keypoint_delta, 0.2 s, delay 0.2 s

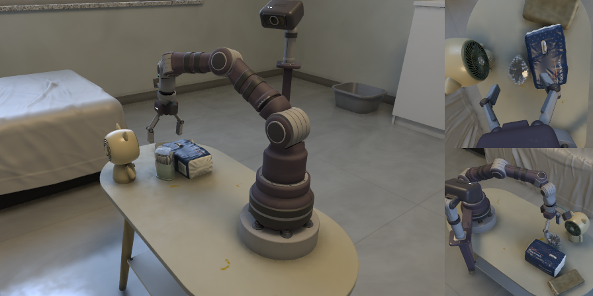R -150 391 909, -11 99 13, 78 0 63, 75. Camera 515, 0 42 91, 100 -1 0

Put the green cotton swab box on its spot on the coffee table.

R495544505
